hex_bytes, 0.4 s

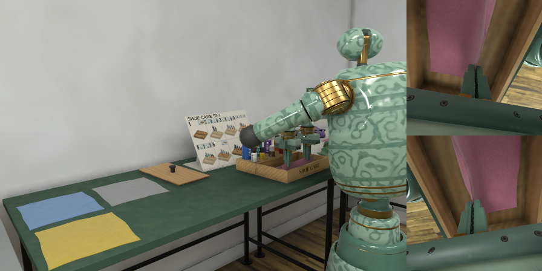R 494 405 1549, 0 100 0, -64 0 77, 2. L 373 405 1445, 0 100 0, 64 0 -77, 2. Base. Camera 466, -1 18 98, 100 3 0

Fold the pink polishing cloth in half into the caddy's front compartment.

7FF74D8FB800800800FFF8058B58F5800800800FFF800800800
